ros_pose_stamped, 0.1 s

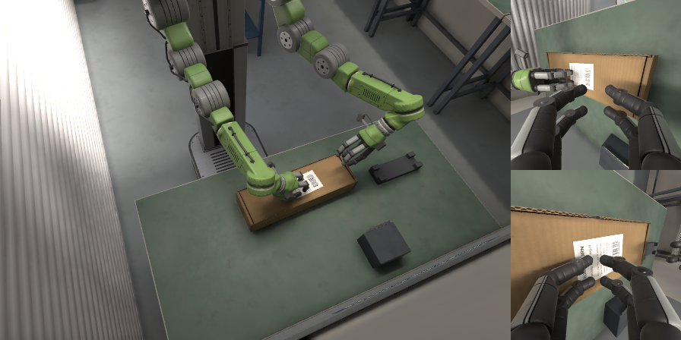R 643 54 955, -5 64 -77, -7 76 64, 9, tips 19 -11 146, 18 14 146, -18 14 146, -18 -9 145. L 626 231 1027, 3 -64 -77, -3 76 -64, 26, tips 19 21 147, 18 -21 147, -18 -21 147, -18 21 147. Base. Camera 1005 -302 1936, -43 22 -88, 37 93 4
right_pose: {position: {x: 0.6429, y: 0.0540, z: 0.9547}, orientation: {x: 0.042, y: -0.939, z: -0.341, w: 0.013}}
right_gripper: {position: 0.0088}
right_thumb: {thumb_x: 0.0186, thumb_y: -0.0113, thumb_z: 0.1455}
right_index: {index_x: 0.0184, index_y: 0.0135, index_z: 0.1461}
right_middle: {middle_x: -0.0184, middle_y: 0.0135, middle_z: 0.1461}
right_ring: {ring_x: -0.0184, ring_y: -0.0090, ring_z: 0.1448}
left_pose: {position: {x: 0.6260, y: 0.2314, z: 1.0274}, orientation: {x: -0.018, y: 0.939, z: -0.343, w: 0.008}}
left_gripper: {position: 0.0256}
left_thumb: {thumb_x: 0.0188, thumb_y: 0.0207, thumb_z: 0.1470}
left_index: {index_x: 0.0184, index_y: -0.0209, index_z: 0.1469}
left_middle: {middle_x: -0.0184, middle_y: -0.0206, middle_z: 0.1468}
left_ring: {ring_x: -0.0184, ring_y: 0.0208, ring_z: 0.1470}
base: {forward: 0.0000, left: 0.0000, turn_left: 0.000}

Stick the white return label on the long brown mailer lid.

right_pose: {position: {x: 0.6415, y: 0.0521, z: 0.9510}, orientation: {x: 0.041, y: -0.939, z: -0.340, w: 0.016}}
right_gripper: {position: 0.0160}
right_thumb: {thumb_x: 0.0186, thumb_y: -0.0172, thumb_z: 0.1474}
right_index: {index_x: 0.0184, index_y: 0.0148, index_z: 0.1468}
right_middle: {middle_x: -0.0184, middle_y: 0.0148, middle_z: 0.1467}
right_ring: {ring_x: -0.0184, ring_y: -0.0194, ring_z: 0.1481}
left_pose: {position: {x: 0.6263, y: 0.2311, z: 1.0272}, orientation: {x: -0.018, y: 0.939, z: -0.342, w: 0.007}}
left_gripper: {position: 0.0254}
left_thumb: {thumb_x: 0.0187, thumb_y: 0.0212, thumb_z: 0.1473}
left_index: {index_x: 0.0184, index_y: -0.0206, index_z: 0.1470}
left_middle: {middle_x: -0.0184, middle_y: -0.0214, middle_z: 0.1471}
left_ring: {ring_x: -0.0184, ring_y: 0.0207, ring_z: 0.1471}
base: {forward: 0.0000, left: -0.0002, turn_left: 0.000}
